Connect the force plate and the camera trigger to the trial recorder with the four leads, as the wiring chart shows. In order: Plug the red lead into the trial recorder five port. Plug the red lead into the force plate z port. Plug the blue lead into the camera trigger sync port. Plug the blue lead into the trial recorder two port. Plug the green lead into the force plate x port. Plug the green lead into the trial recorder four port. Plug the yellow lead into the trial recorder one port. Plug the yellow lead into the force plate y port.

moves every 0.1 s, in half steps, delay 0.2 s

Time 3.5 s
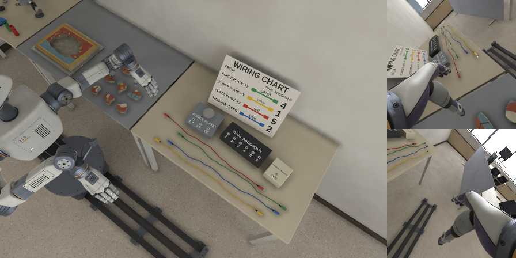C564 R418766314500600500581500441096t515488623i521606624m504606625r487607622l472604602e328749295 L441785445500600500419500559096t515512623i521394624m504394625r487393622l472396602e389800500

hold
R500498500 L500498500
R500492500e500492500 L500492500e500492500
R500484500e500484500 L500484500e500484500
R500474500e500474500 L500474500e500474500
R500466500e500466500 L500466500e500468500
R500458500e500458500 L500458500e500458500
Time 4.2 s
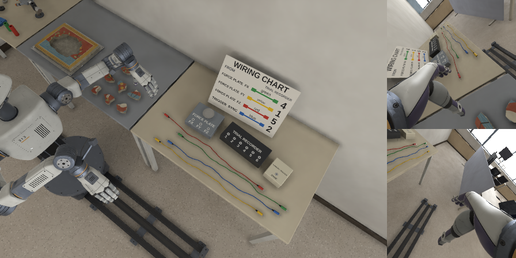C564 R418763314500600500581500441096t515488623i521606624m504606625r487607622l472604602e328746296 L441783445500600500419500559096t515512623i521394624m504394625r487393622l472396602e389797500

R500452500e500454500 L500452500e500452500
R500446500e501448502 L500446500e499444502
R500444500e501448504 L500444500e499444502
R500448500e499452502 L500450500e500450500
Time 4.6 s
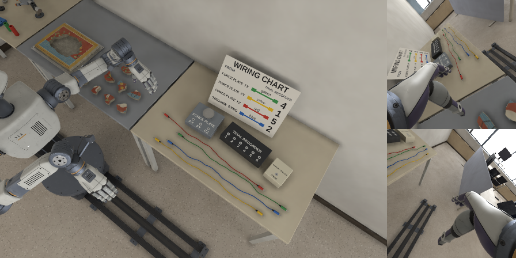C564 R418755314500600500581500441096t515488623i521606624m504606625r487607622l472604602e328737296 L441774445500600500420500559096t515512623i521394624m504394625r487393622l472396602e389787501

R500452500e500454500 L500452500e500452500
R500454500e500452500 L500452500e500452500
R500454500e500452500 L500452500e500454500
R500452500e500452500 L500454500e500454500
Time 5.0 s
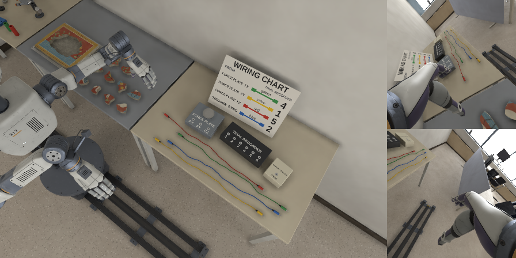C564 R418744314500600500580500441096t515488623i521606624m504606625r487607622l472604602e328727296 L441764445500600500419500559096t515512623i521394624m504394625r487393622l472396602e389777501

R500450500e500452500 L500452500e500452500
R500454500e500454500 L500456500e500456500
R500458500e499456498 L500456500e500458500
R500456500e500454500 L500454500e500456500
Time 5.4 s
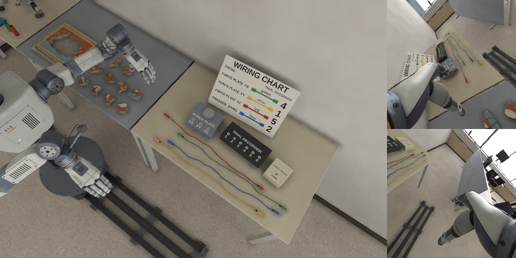C564 R418736314500600500580500441096t515488623i521606624m504606625r487607622l472604602e328720296 L441756445500600500419500559096t515512623i521394624m504394625r487393622l472396602e389770501

R500456500e500454500 L500454500e500454500
R500456500e500456500 L500456500e500456500
R500454500e500454500 L500454500e500454500
R500454500e500454500 L500456500e500456500
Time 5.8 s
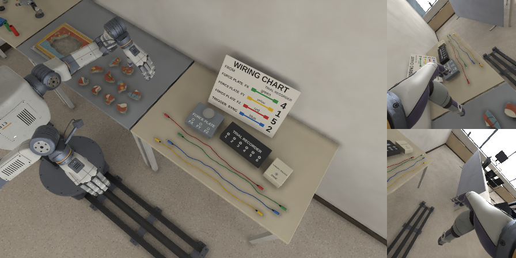C564 R418726314500600500580500441096t515488623i521606624m504606625r487607622l472604602e328709296 L441746445500600500419500559096t515512623i521394624m504394625r487393622l472396602e389759501

R500456500e500456500 L500456500e500456500
R500458500e500458500 L500458500e500460500
R500456500e500456500 L500456500e500456500
R500456500e500456500 L500458500e500456500
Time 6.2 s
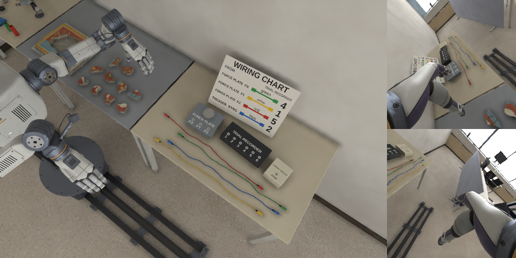C564 R418717314500600500580500441096t515488623i521606624m504606625r487607622l472604602e328700296 L441737445500600500419500559096t515512623i521394624m504394625r487393622l472396602e389750501

R500456500e500456500 L500456500e500456500
R500456500e500456500 L500456500e500456500
R500456500e500456500 L500454500e500456500
R500456500e500456500 L500456500e500456500
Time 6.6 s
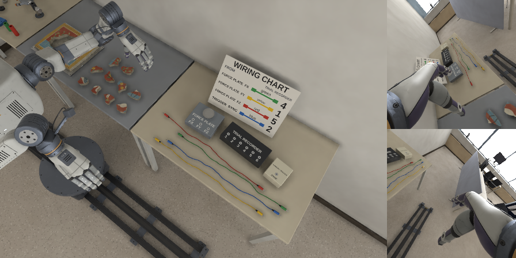C564 R418710314500600500580500441096t515488623i521606624m504606625r487607622l472604602e328694296 L441729445500600500419500559096t515512623i521394624m504394625r487393622l472396602e389743501

R500456500e500456500 L500456500e500456500
R500456500e500456500 L500458500e500456500
R500456500e500456500 L500456500e500456500
R500458500e501458498 L500458500e500458500
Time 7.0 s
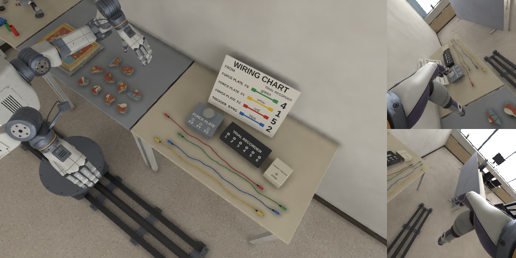C564 R418700314500600500580500441096t515488623i521606624m504606625r487607622l472604602e328683296 L441719445500600500419500559096t515512623i521394624m504394625r487393622l472396602e389732501

R500458500e501456498 L500458500e500458500
R500460500e499458496 L500460500e498462499
R500466500e499460496 L500466500e499468498
R500476500e499472496 L500476500e499476498
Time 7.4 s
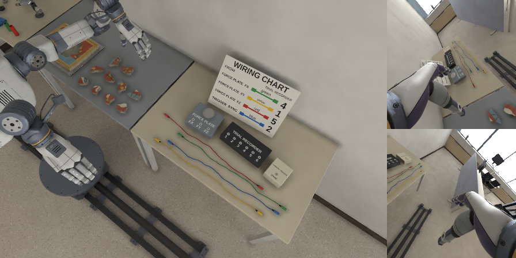C564 R418692314500600500581500441096t515488623i521606624m504606625r487607622l472604602e328676296 L441712445500600500419500559096t515512623i521394624m504394625r487393622l472396602e389726501

R500486500e499484498 L500486500
L500492500
hold
hold
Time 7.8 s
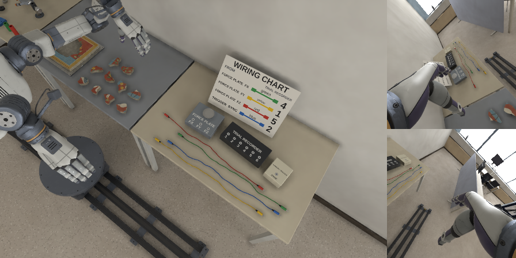C564 R418687314500600500580500441096t515488623i521606624m504606625r487607622l472604602e328670295 L441707445500600500419500559096t515512623i521394624m504394625r487393622l472396602e389721500

R500498500
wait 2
B501500501
B503500504
B506500508
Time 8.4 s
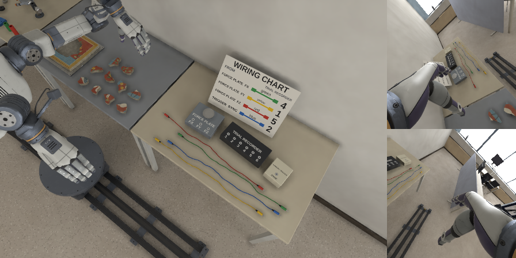C564 R418687314500600500581500441096t515488623i521606624m504606625r487607622l472604602e328670295 L441706445500600500419500559096t515512623i521394624m504394625r487393622l472396602e389721500

B510500512
B514500517
B518500521
B521499525
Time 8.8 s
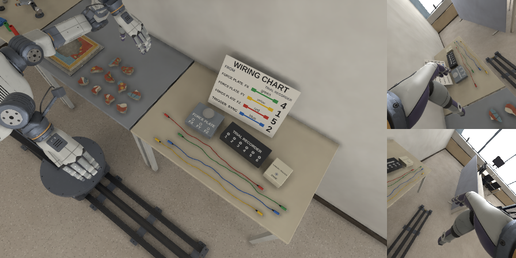C564 R422687316500600500582500443096t515488623i521606624m504606625r487607622l472604602e332670295 L442706448500600500418500557096t515512623i521394624m504394625r487393622l472396602e389721501

B525499529
B529499533
B533497536
B536495540
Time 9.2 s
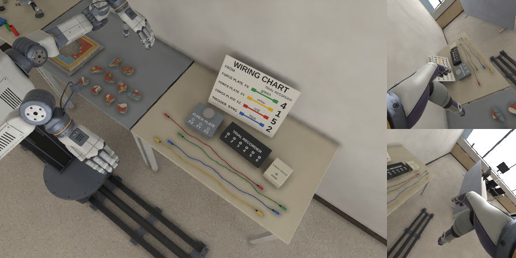C564 R439687322500600500587500451096t515488623i521606624m504606625r487607622l472604602e352670293 L446706455500600500413500549096t515512623i521394624m504394625r487393622l472396602e388721503

B540494544
B544493547
B548491550
B551488552
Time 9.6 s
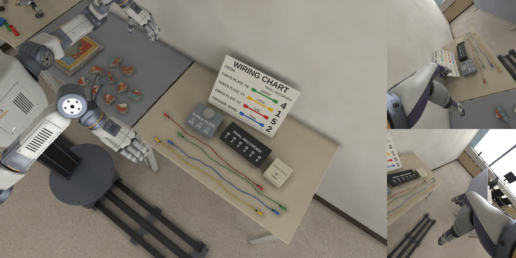C564 R460687330500600500593500462096t515488623i521606624m504606625r487607622l472604602e378670290 L451706463500600500407500538096t515512623i521394624m504394625r487393622l472396602e387721504

B554484555
B557481558
B560478560
B562474562
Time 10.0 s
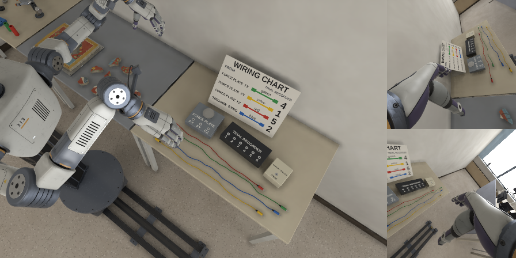C564 R486687341500600500597500478096t515488623i521606624m504606625r487607622l472604602e411670288 L456706471500600500403500522096t515512623i521394624m504394625r487393622l472396602e386721500

B562470563
B563466565
B564462567
B563458567
